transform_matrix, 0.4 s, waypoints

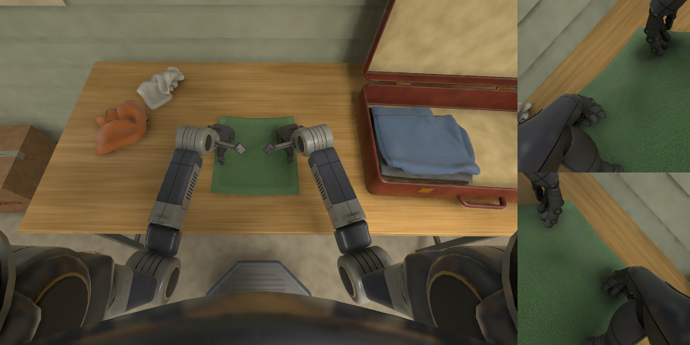R 522 -86 821, -1 0 -100, 97 26 -1, 74, tips 15 2 125, 21 91 125, 4 91 125, -13 92 122, -27 93 108. L 521 107 822, -1 0 -100, -97 25 1, 74, tips 15 -2 125, 21 -91 125, 4 -91 126, -13 -92 122, -28 -93 108. Base. Head 0 63. Camera 96 0 1497, 45 0 -89, 0 -100 0
right matrix: -0.259 0.966 -0.007 0.522 0.966 0.259 0.002 -0.086 0.004 -0.007 -1.000 0.821; gripper: 0.074; thumb: 0.015 0.002 0.125; index: 0.021 0.091 0.125; middle: 0.004 0.091 0.125; ring: -0.013 0.092 0.122; little: -0.027 0.093 0.108
left matrix: -0.251 -0.968 -0.007 0.521 -0.968 0.251 -0.002 0.107 0.004 0.006 -1.000 0.822; gripper: 0.074; thumb: 0.015 -0.002 0.125; index: 0.021 -0.091 0.125; middle: 0.004 -0.091 0.126; ring: -0.013 -0.092 0.122; little: -0.028 -0.093 0.108
base: 0.000 0.000 0.000
head: 0.000 1.099

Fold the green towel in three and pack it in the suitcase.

right matrix: -0.259 0.966 -0.010 0.522 0.966 0.259 0.001 -0.086 0.004 -0.010 -1.000 0.819; gripper: 0.075; thumb: 0.015 0.003 0.124; index: 0.021 0.092 0.125; middle: 0.004 0.092 0.125; little: -0.027 0.094 0.107
left matrix: -0.251 -0.968 -0.009 0.521 -0.968 0.251 -0.002 0.107 0.004 0.008 -1.000 0.818; thumb: 0.015 -0.003 0.125; middle: 0.005 -0.092 0.126; ring: -0.013 -0.091 0.122
